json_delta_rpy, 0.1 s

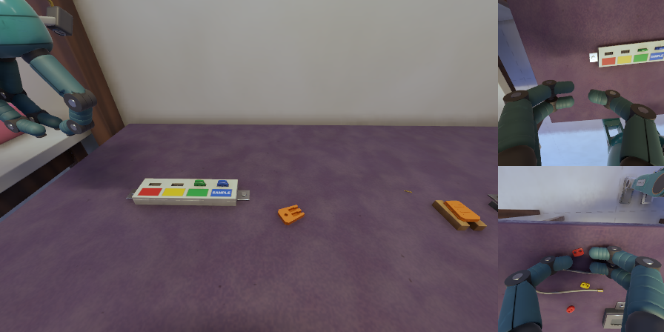R 230 -517 5, 0 0 -100, -6 100 0, 22, tips 0 -20 129, 12 19 131, -12 19 130. L 415 240 132, -1 0 -100, -18 -98 0, 18, tips 0 18 130, 12 -17 131, -12 -16 130. Base. Head 0 36. Camera 195 0 241, 81 0 -59, 0 -100 0

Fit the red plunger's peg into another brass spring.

{"right": {"position": {"x": 0.6, "y": -1.0, "z": -0.2}, "rotation": {"roll": 0.0, "pitch": 0.0, "yaw": 0.4}, "grip": 0.18}, "left": {"grip": 0.15}}
